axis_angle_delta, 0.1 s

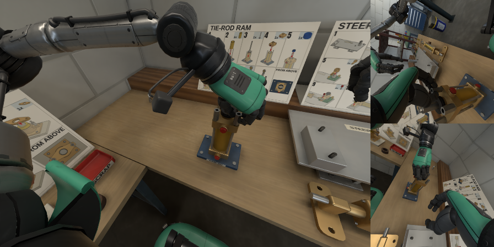R 441 -183 1121, 1 0 -100, 34 94 1, 26, tips 14 26 124, 24 67 125, 6 67 125, -10 40 66, -21 39 59. L 411 23 1045, 50 -5 -86, 21 98 6, 9, tips 17 -35 124, 24 -59 125, 6 -60 126, -10 -41 57, -22 -40 52. Base. Head 24 36. Camera 154 36 1256, 63 33 -71, 40 -91 -7

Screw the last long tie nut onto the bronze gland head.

right position: 0.0 0.0 0.0; thumb: 0.0 0.0 0.0; ring: 0.0 -0.1 0.0; little: 0.0 0.0 0.0
left position: 0.1 -0.2 0.0; rotation: 0.00 0.00 1.00 16.7; gripper: 1.1; thumb: 0.0 0.1 0.0; index: 0.0 -0.2 0.0; middle: 0.0 -0.2 0.0; ring: 0.0 0.0 0.0; little: 0.0 0.0 0.0
